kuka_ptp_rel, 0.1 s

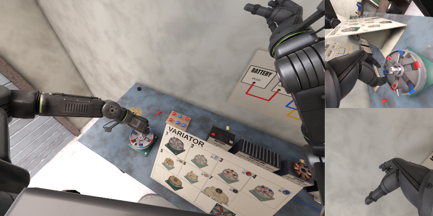R joints 50 42 -24 135 5 -74 140, 539 -181 588, 77 61 17, 61 -79 4, 81, tips 13 -10 103, 18 89 104, 3 90 105, -11 90 102, -24 88 86. L joints 87 55 -122 113 111 -24 -88, 422 137 117, 37 -13 -92, 38 93 2, 19, tips 13 -18 104, 13 -62 105, 5 -37 58, -8 -34 51, -18 -33 47. Torso joints 859. Base. Camera 127 10 673, 62 7 -78, 12 -99 0

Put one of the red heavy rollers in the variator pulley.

R: PTP_REL {A1 0.03, A2 -0.02, A3 -0.02, A4 0.07, A5 -0.02, A6 -0.08, A7 0.00}
L: PTP_REL {A1 -1.89, A2 -4.40, A3 2.00, A4 -5.18, A5 1.36, A6 -0.27, A7 -0.14}
L: GRIP(19.7)
L: SET_middle({middle_x 0.0, middle_y 0.7, middle_z 1.7})
